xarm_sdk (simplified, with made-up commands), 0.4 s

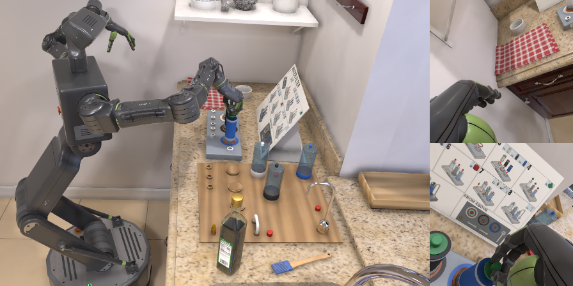R 584 -183 176, 1 2 -100, 88 -48 0, 2, tips 15 39 124, 24 61 125, 6 50 123, -10 43 56, -22 42 51. L 260 405 250, 0 -1 -100, -100 0 0, 96, tips 15 12 123, 21 -106 124, 4 -106 125, -13 -107 122, -28 -104 102. Base. Camera -108 -1470 1022, 36 74 -57, 92 -39 7
right.set_servo_cartesian([583.5, -183.1, 176.1, -180.0, -1.1, 61.4])
right.set_gripper_position(14)
right.move_thumb(14.6, 38.7, 123.6)
right.move_index(24.1, 60.6, 125.3)
right.move_middle(5.5, 49.9, 122.9)
right.move_ring(-10.3, 42.9, 56.2)
right.move_little(-21.9, 41.6, 51.2)
left.set_servo_cartesian([259.9, 404.6, 250.3, -179.9, -0.4, -89.8])
left.set_gripper_position(850)
left.move_thumb(15.0, 12.0, 123.1)
left.move_index(21.1, -105.7, 124.2)
left.move_middle(4.0, -106.2, 125.3)
left.move_ring(-12.5, -106.9, 121.5)
left.move_little(-28.1, -104.4, 102.2)
base.move(0.0, 0.0, 0.0)

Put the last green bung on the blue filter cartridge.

right.set_servo_cartesian([581.7, -183.8, 164.3, -179.6, -1.1, 61.4])
right.set_gripper_position(0)
right.move_thumb(16.7, 49.2, 120.0)
right.move_index(22.1, 50.1, 121.8)
right.move_middle(6.0, 51.7, 123.9)
right.move_ring(-10.4, 43.2, 56.0)
right.move_little(-21.2, 40.8, 51.4)
left.set_servo_cartesian([258.8, 404.3, 250.6, -179.8, -0.4, -89.9])
